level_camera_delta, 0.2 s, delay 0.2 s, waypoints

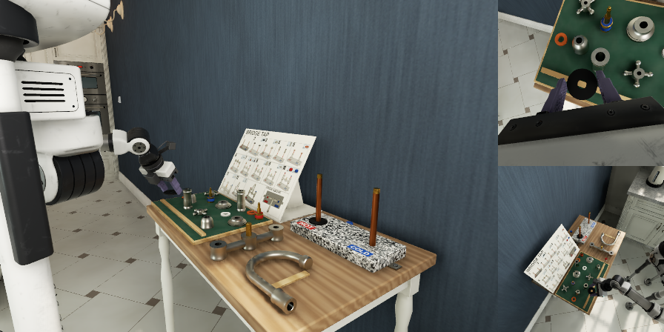R -271 286 993, 25 81 53, 90 1 -44, 52. Base. Camera 372, 0 20 98, 100 1 0

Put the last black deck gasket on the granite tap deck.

R582457456499500500498 B500500500
